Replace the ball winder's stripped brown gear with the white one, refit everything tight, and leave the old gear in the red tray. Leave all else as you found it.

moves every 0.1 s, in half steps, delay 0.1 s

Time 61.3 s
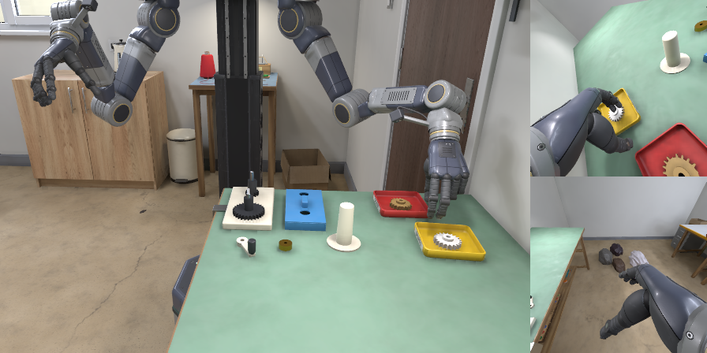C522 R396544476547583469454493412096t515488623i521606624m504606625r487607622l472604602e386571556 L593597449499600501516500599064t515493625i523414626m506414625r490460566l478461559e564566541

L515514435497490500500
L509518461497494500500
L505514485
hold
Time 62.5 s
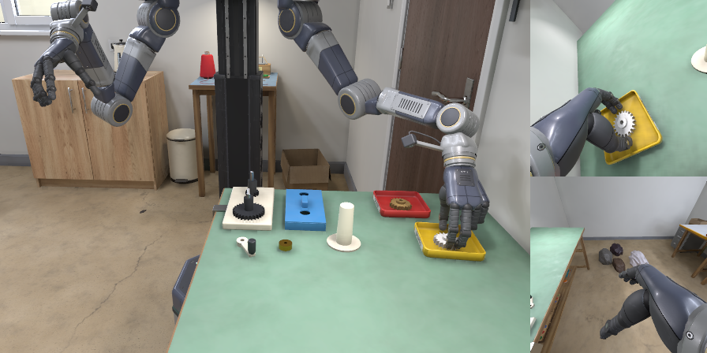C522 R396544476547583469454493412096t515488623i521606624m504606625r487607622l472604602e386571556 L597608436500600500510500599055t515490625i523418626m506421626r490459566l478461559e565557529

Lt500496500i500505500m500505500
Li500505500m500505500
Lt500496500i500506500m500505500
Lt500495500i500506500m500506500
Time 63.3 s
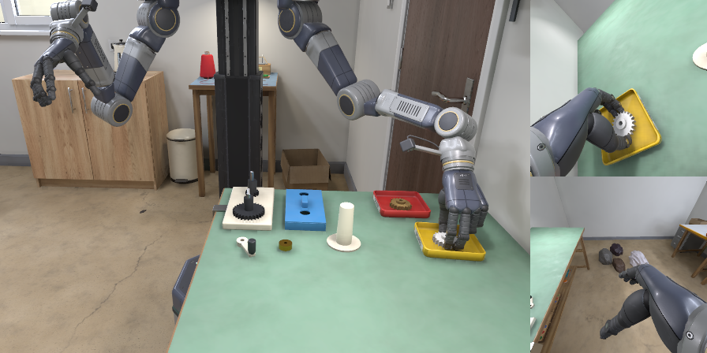C522 R396544476547583469454493412096t515488623i521606624m504606625r487607622l472604602e386571556 L597609436500600499509501600044t515488625i524430626m506429626r490459566l478461559e565557529

L500496503t501479497i499508498m500508497
L500488503i499508498m500508497r500500497l501499497
L500476500t501480497i499509498m500509497r500500497
L498470501r500500497l500500498
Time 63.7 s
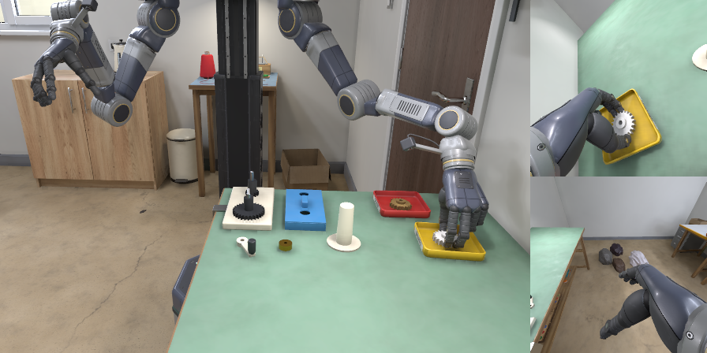C522 R396544476547583469454493412096t515488623i521606624m504606625r487607622l472604602e386571556 L597608436500600499509501600041t515486624i524429625m506430625r490459563l479460557e565558529

L484466509500508500500r500500497l500500498
L465466517500516500500t501485498i499507498m500507498r500500497l500500498
L441466524500524500500t501486499i499507499l500499498
L425468529500530500500t501485498r500499497l500499498
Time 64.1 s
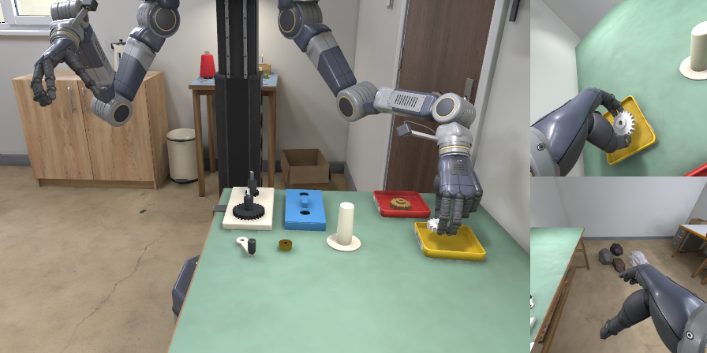C522 R396544476547583469454493412096t515488623i521606624m504606625r487607622l472604602e386571556 L592601438500600499517501599041t515486624i524430625m506430625r490460559l479460554e564559531

L418472533500534500500t501483498i499508499l500499498
L416474534501534502500t502481497i499509498m499508498l500499498
L416476534501536502500t502480497m499509498r499499499e490514516
L415478533501536502500
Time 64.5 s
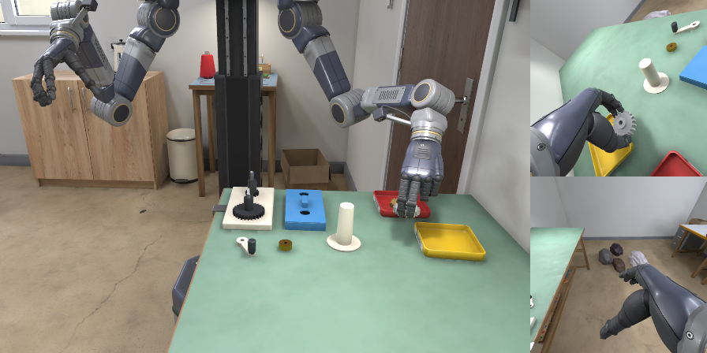C522 R396544476547583469454493412096t515488623i521606624m504606625r487607622l472604602e386571556 L574595445500600499541501591041t515486624i524430626m506430625r490459557l478458551e561565536

L416480534501536502500m500509497r500499499
L414482534500536500500
L414482534500536500500
L416484534501536502500
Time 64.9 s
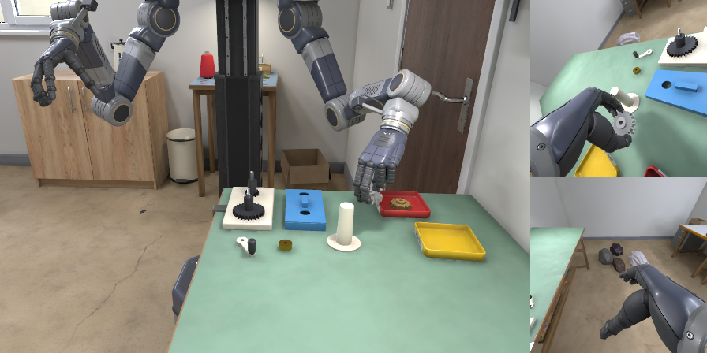C522 R396544476547583469454493412096t515488623i521606624m504606625r487607622l472604602e386570556 L555591452501600499564500577041t516486625i524430626m506430625r490458556l478458551e558568539

L416486534501534502500
L416488534500534500500
L416490534501536502500t500485498i499507498m500506498r499499500
L416492534501536502500t500486498
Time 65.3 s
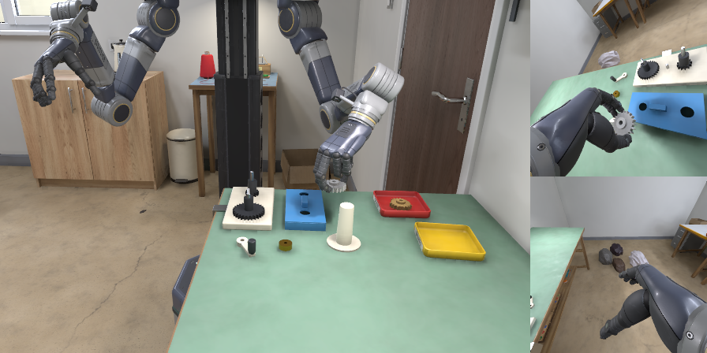C522 R396544476547583469454493412096t515488623i521606624m504606625r487607622l472604602e386570556 L537588459501600499582500557041t516486625i524430626m506430625r490458556l478458551e554570540

L416494534500534500500
L416496534500534500500e490502495
L416498534501536502500
L419502532500534503500t500485498
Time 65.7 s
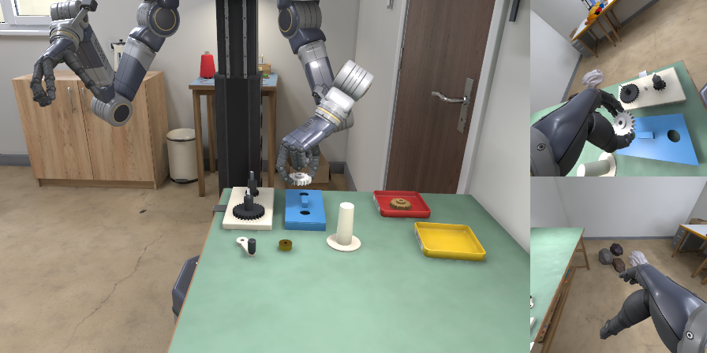C522 R396544476547583469454493412096t515488623i521606624m504606625r487607622l472604602e386570556 L518587466501600500594500533041t516486625i524430625m506430626r489457556l478458551e551571539

L418508533498534501500
L419514535500534500500
L425526532500532500500
L434540527501528502500
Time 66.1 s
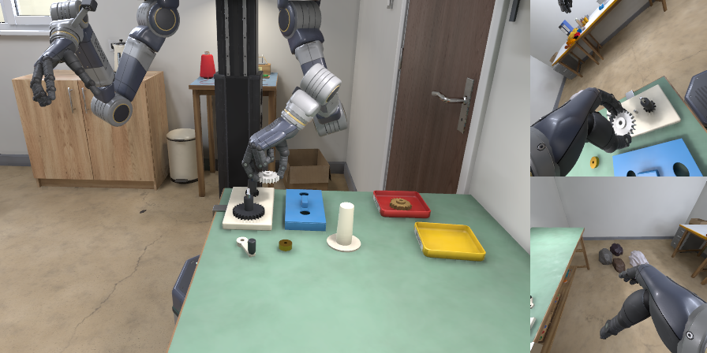C522 R396544476547583469454493412096t515488623i521606624m504606625r487607622l472604602e386570556 L500590473500600499600500508041t515486624i524430625m506430626r489457556l478458551e547572537

L456544519501518502500
L479540510498508501500
L495526504
L501508502500500500500
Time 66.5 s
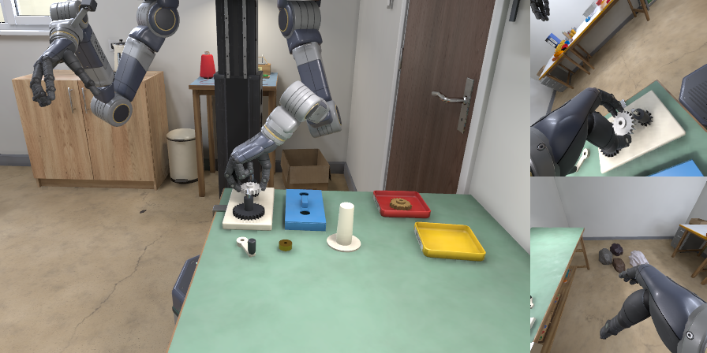C522 R396544476547583469454493412096t515488623i521606624m504606625r487607622l472604602e386570556 L492599476500600499600500496041t515486624i524430625m506430626r489457556l478458551e543574538

hold
L501498502
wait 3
L503498503
hold
Lt501484498i499508499m500507498
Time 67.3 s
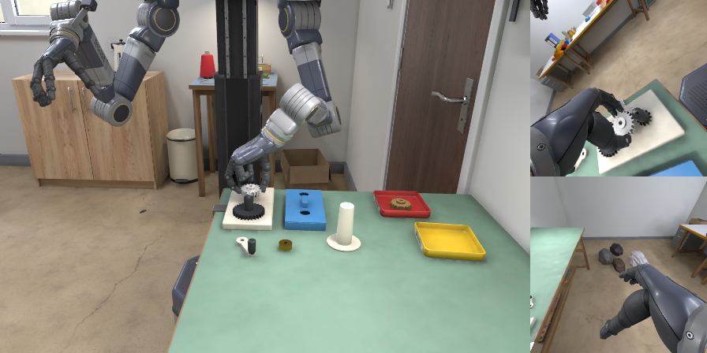C522 R396544476547583469454493412096t515488623i521606624m504606625r487607622l472604602e386570556 L492599476500600500600500496041t515486624i524430625m506430626r489457556l478458551e543574539

hold
hold
L502504499t501486498i499507498m500506498
L502508499502500499500
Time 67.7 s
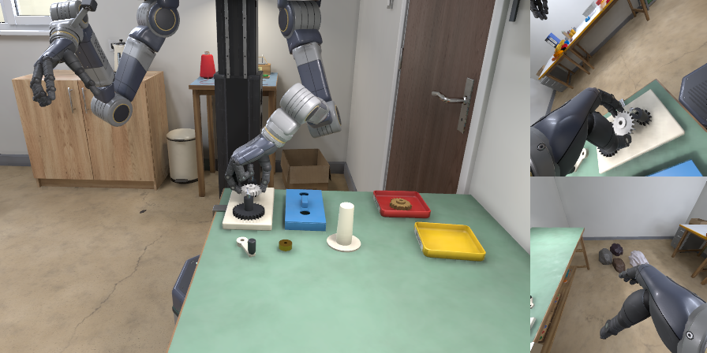C522 R396544476547583469454493412096t515488623i521606624m504606625r487607622l472604602e386570556 L492599476500600500600500496041t515486625i524430626m506430626r489457556l478458551e543574539

L501510502
L500510503
L501510502
L501510502
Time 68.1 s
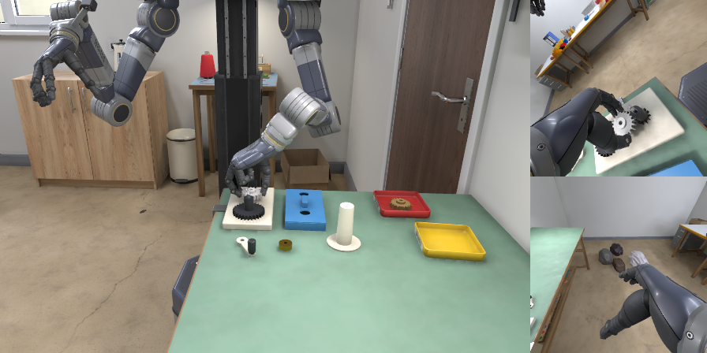C522 R396544476547583469454493412096t515488623i521606624m504606625r487607622l472604602e386570556 L492602476500600500600500496041t515486624i524429625m506430626r489457556l478458551e543574539

hold
hold
hold
L501506502
L501514502t501489499i499505499m500505499
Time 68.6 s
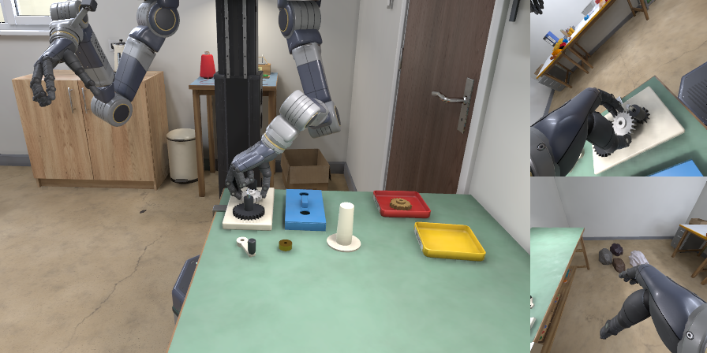C522 R396544476547583469454493412096t515488623i521606624m504606625r487607622l472604602e386570556 L492603476500600500600500496041t515486624i524429625m506430626r489457556l478458551e543574539

L500512503t500496500i500502500m500502500
L500506503t500501500i500499500m500499500
Lt500502500i500498500m500498500
L501500502t500503500i500497500m500496500
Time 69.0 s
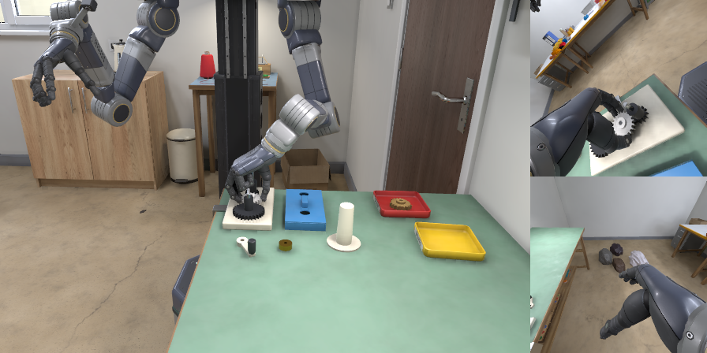C522 R396544476547583469454493412096t515488623i521606624m504606625r487607622l472604602e386570556 L492605476500600500600500496043t516487625i524429626m506429626r489457556l478458551e542575540

Lt500504500i500496500m500495500
Li500492500m500489500r500502503l500502504
Lt500499500m500489500r500501503l500501503
Li500499500m500495500r500502507l501502505
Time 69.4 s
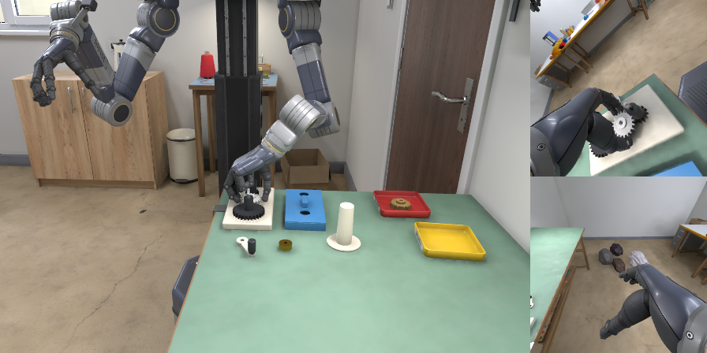C522 R396544476547583469454493412096t515488623i521606624m504606625r487607622l472604602e386570556 L492606476500600500600500496052t516491625i524423626m506424626r490458557l478459552e542575540

L503488503t499489500i500506500m500508500r500501508l501501506
L504468502t499487500i500511500m500512500
L524454498t500488500i500505500m500510500
L554452493t500496500i500505500m500505500
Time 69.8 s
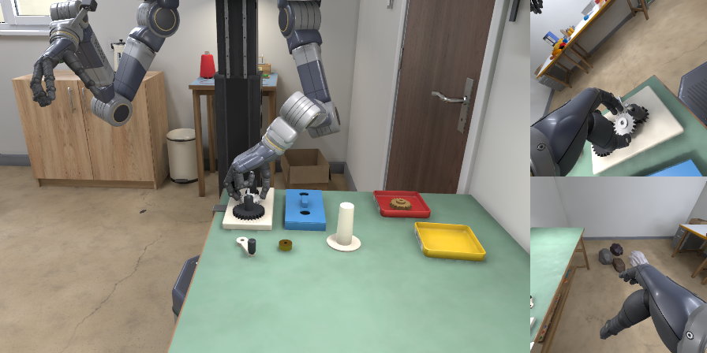C522 R396544476547583469454493412096t515488623i521606624m504606625r487607622l472604602e386570556 L492603476500600500600500496041t515482625i524426626m506426626r490460566l478461559e543574539

L580460489i500502500m500501500
L595472488t500495499i500505499m500503499r500500499l500500499
L597484488t500498500i500501500m500501500l501500500e537484494
L595496488498502501500t500499500e537484497
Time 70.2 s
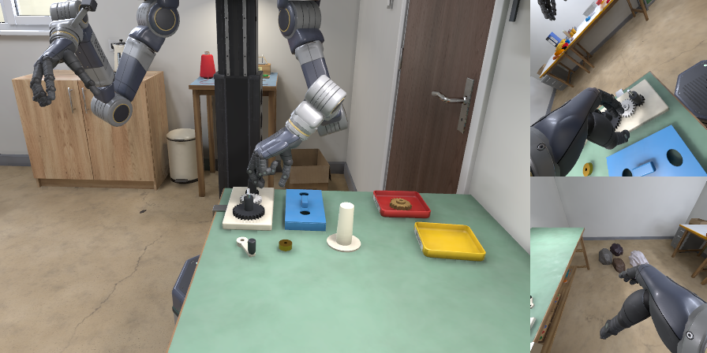C522 R396544476547583469454493412096t515488623i521606624m504606625r487607622l472604602e386570556 L508594474500600500600500496031t515477625i524431625m506430625r490459566l478461559e548572537

L576508491m500499500
L547518494i500499500
L523518499
hold
